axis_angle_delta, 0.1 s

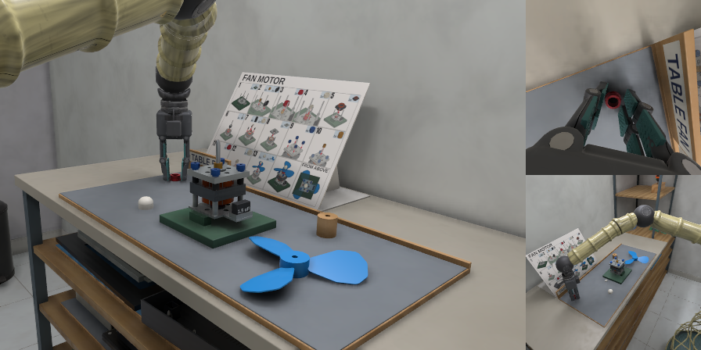R 900 114 33, 0 0 -100, 62 -78 0, 30. Camera 52 -647 326, 83 50 -26, 52 -85 3

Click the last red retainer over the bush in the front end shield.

position: 0.0 0.0 0.0; gripper: 1.0
